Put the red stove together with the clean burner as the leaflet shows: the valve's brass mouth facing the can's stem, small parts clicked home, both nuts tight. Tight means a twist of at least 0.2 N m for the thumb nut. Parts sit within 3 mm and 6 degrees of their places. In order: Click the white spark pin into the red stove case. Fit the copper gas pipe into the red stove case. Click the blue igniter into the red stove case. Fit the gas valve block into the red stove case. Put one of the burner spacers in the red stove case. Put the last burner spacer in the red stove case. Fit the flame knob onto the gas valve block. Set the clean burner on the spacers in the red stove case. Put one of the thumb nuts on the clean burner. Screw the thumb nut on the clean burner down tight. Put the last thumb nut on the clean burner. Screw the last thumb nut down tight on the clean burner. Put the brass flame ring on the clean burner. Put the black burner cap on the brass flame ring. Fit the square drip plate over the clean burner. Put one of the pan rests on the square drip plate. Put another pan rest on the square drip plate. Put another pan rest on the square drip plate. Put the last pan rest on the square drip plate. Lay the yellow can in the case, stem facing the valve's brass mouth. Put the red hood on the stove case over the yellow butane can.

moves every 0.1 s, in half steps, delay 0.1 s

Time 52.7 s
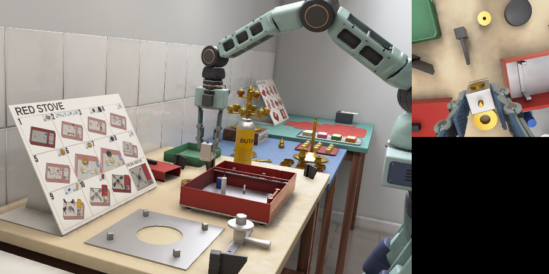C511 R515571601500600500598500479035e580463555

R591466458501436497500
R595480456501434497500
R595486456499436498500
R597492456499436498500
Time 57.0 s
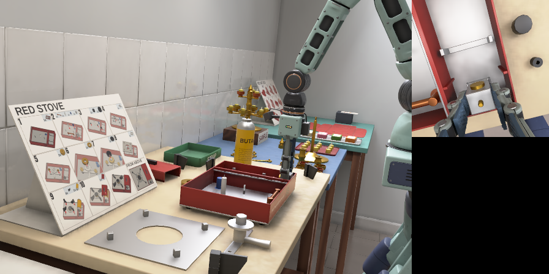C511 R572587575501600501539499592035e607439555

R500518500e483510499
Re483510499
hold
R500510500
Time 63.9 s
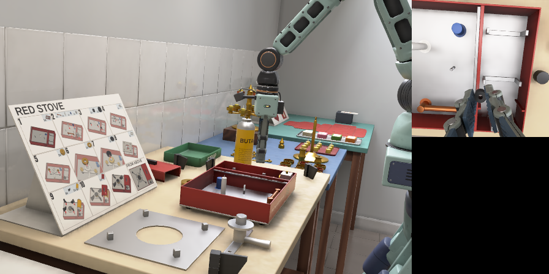C511 R546575567501600501501499600016e603442549

R464544461499482503500
R481542479499488503500
R491534492498492501500
R497518499498494501500
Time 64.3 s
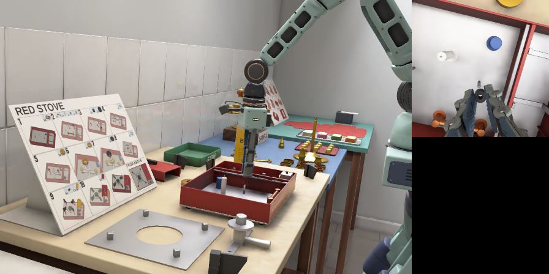C511 R539584560501600501489499599016e595447548

hold
R502500499
hold
hold
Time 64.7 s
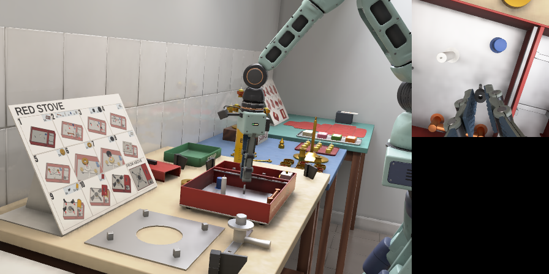C511 R539585560501600500487500599016e595448549

R501504502
R501506502
R498508501
R498508501
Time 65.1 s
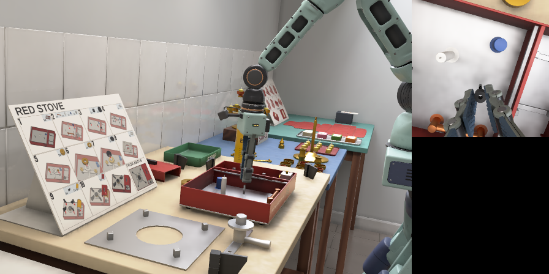C511 R539586560501600500487500599016e594448549

R500508500
R500508500
R500508500
R500510500
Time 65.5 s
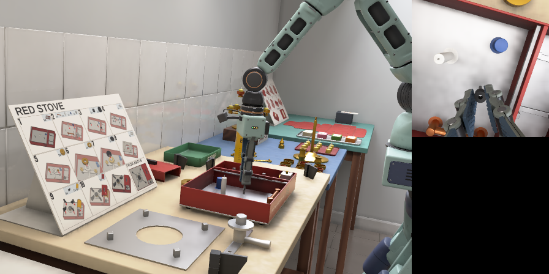C511 R539588560501600500487500599016e593449549

R500510500
R500510500
R500510500
R500510500
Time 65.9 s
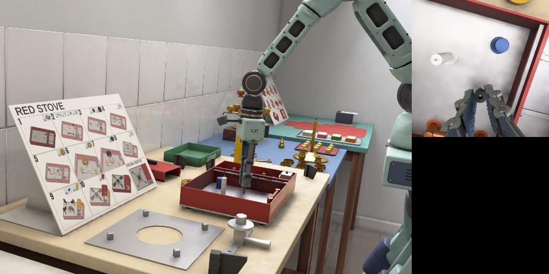C511 R539590560501600500487500599016e591450549

R500510500
R502510499
R500510500
R500510500
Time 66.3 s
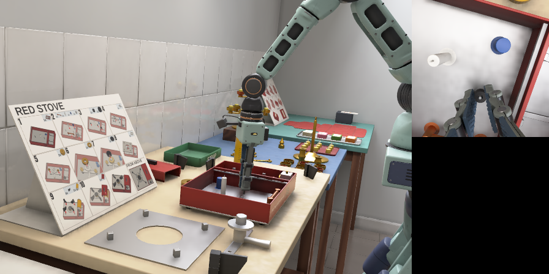C511 R539592560501600500487500599016e590451549

R500510500
R500510500
R500510500
R500510500
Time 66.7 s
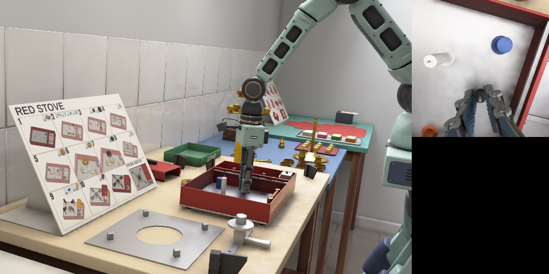C511 R539594560501600500487500599016e589453550

hold
hold
hold
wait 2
R500504500500500500520
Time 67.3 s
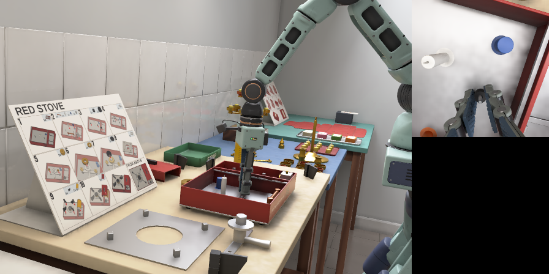C511 R539595560501600500487500599016e588453550

hold
R500502500
hold
hold
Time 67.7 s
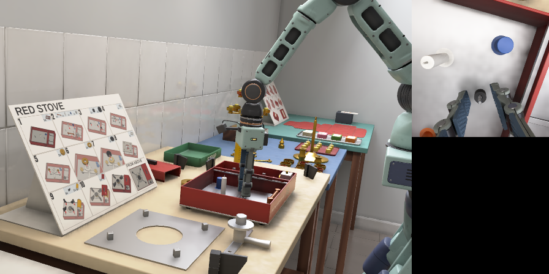C511 R539595560501600500487500599036e588453550

hold
R500490500
R500472500
R486452502503504503500
R465440507505510509500
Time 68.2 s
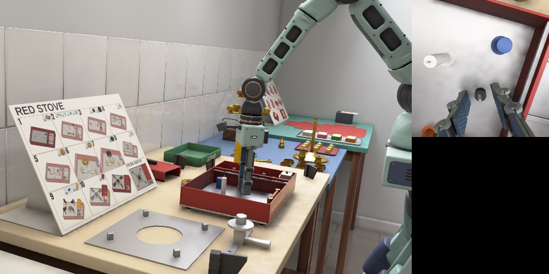C511 R539591560500600501487499599036e592450549

R435442521506516513500
R408452540507518515500
R396468555505518515500
R391478567506520517500
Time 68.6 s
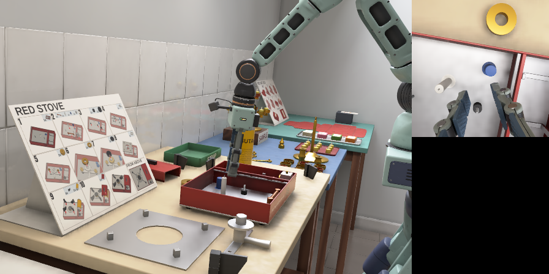C511 R523580566491599506499494600036e591451548

R396484576506520519500
R398488581504520520500
R402494587504520520500
R406498594504518520500
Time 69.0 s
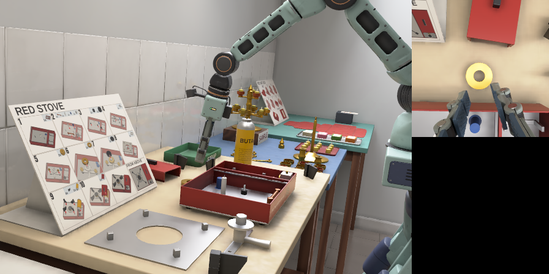C511 R501576583480597511515492598036e582460553

R415500595503518522500
R420502602503518522500
R425508606503518522500
R432514606503518522500
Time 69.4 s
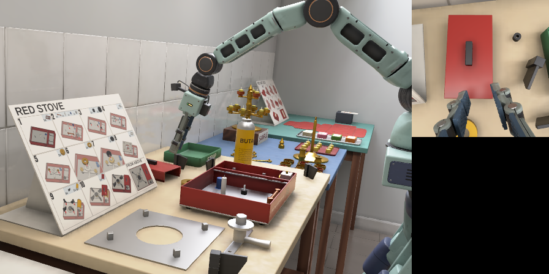C511 R483577604469593517529492595036e575472563

R442518605500516521500
R452522600500516521500
R466530584502514518500
R479536566502510514500
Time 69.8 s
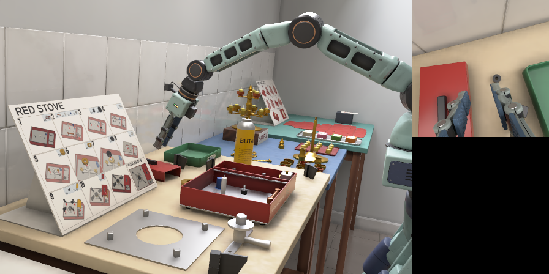C511 R471581626459588522542497591036e571485574

R490538547502508512500
R496536527499506511500
R499526509500504506500
hold
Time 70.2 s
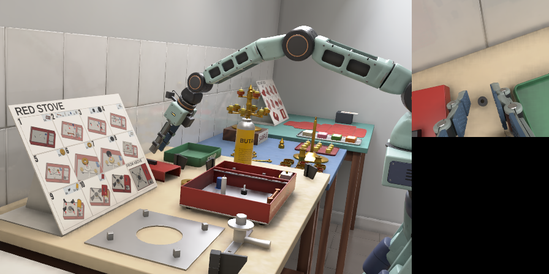C511 R469589634453585524547500588036e570491578

hold
hold
hold
R499516496
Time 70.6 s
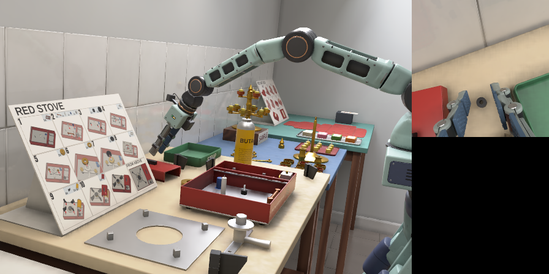C511 R469589634453585525547500588036e570491578

R499530492
R498534494
R499526498
R500520500
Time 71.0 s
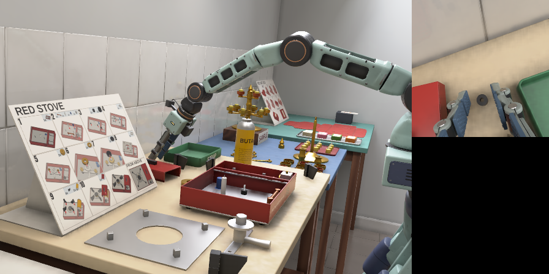C511 R469595633453585525547500588036e569494578

R500516500
R500508500
hold
hold
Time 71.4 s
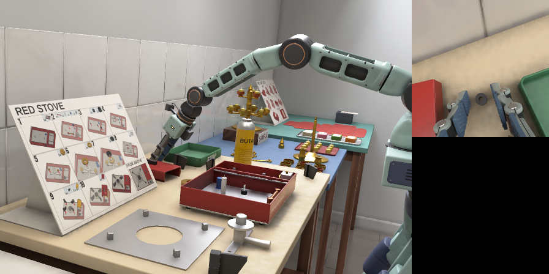C511 R469597633453585525547500588036e569496578

hold
R500500500500500500472
hold
hold
hold
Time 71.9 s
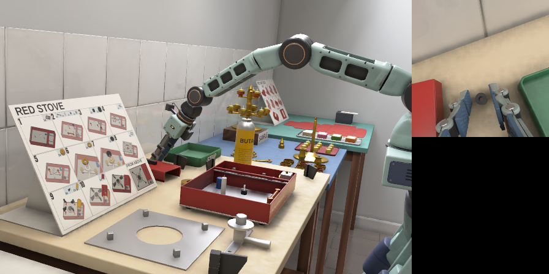C511 R469597633453585525547500588020e569495578

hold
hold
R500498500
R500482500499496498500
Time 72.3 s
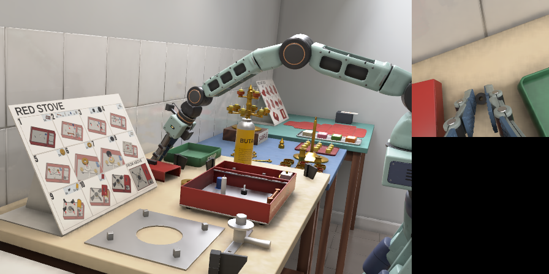C511 R469597633453585525547500588017e569495578

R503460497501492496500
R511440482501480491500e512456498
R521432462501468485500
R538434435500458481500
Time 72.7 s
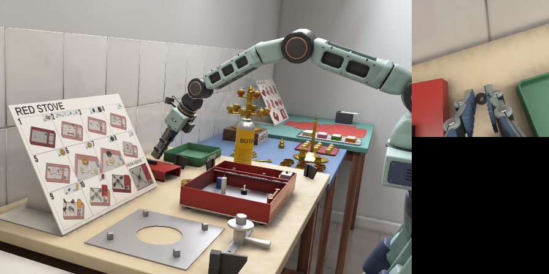C511 R470588631455587521537497593018e572486578

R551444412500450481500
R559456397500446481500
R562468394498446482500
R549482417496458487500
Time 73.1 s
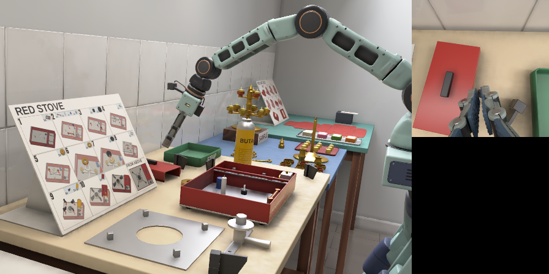C511 R481576611461592506500494600006e581469576

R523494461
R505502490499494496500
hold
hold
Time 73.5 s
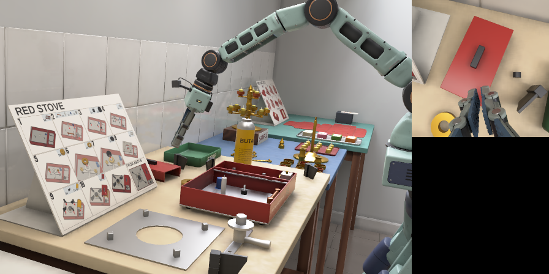C511 R486575603465594500486495599006e582466576

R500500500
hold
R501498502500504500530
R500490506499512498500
